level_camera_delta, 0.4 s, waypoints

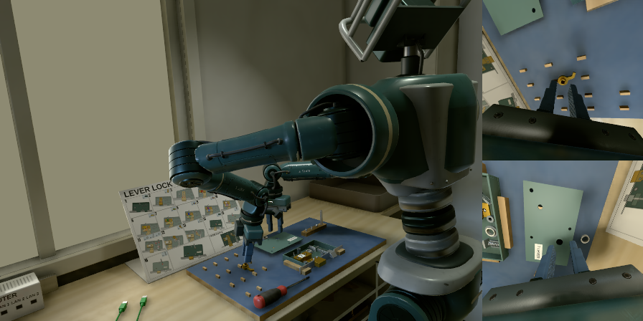R 89 484 1192, 1 100 -1, -88 1 47, 27. L -15 481 992, -17 97 19, 18 22 -96, 22. Base. Camera 550, -1 19 98, 100 7 0

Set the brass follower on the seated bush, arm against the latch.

R465508529502543500500 L500501500500500500500 B500500500
